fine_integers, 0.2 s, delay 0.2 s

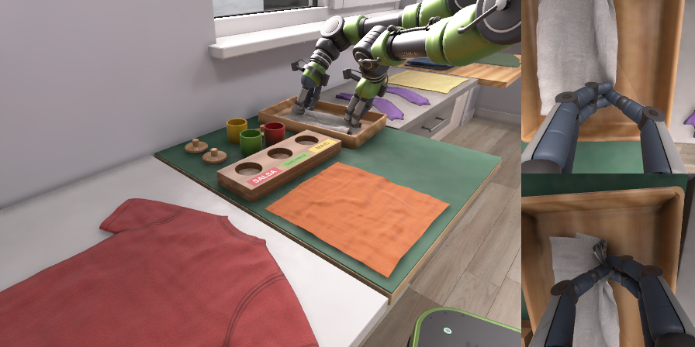R 688 -280 819, 27 -5 -96, -17 -98 0, 0, tips 0 -6 142, 12 5 144, -12 5 145. L 519 -244 820, 29 -9 -95, -29 -96 0, 0, tips 0 5 142, 12 -3 144, -12 -4 145. Base. Camera 322 671 1173, 42 -76 -50, -88 -47 -3
68790,-27984,81941,30736,-2667,4256,0,0,-569,14220,1151,510,14414,-1152,544,14462,51907,-24416,82049,30238,-4406,4750,0,0,473,14166,1151,-262,14369,-1152,-379,14466,0,0,0

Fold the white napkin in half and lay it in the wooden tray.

68807,-27991,81940,30732,-2665,4260,0,0,1933,12598,1151,-1375,13413,-1151,-1608,13293,51710,-25378,82045,30238,-4405,4755,0,0,-1908,12658,1152,1639,13227,-1151,1676,13244,11,-8,-2
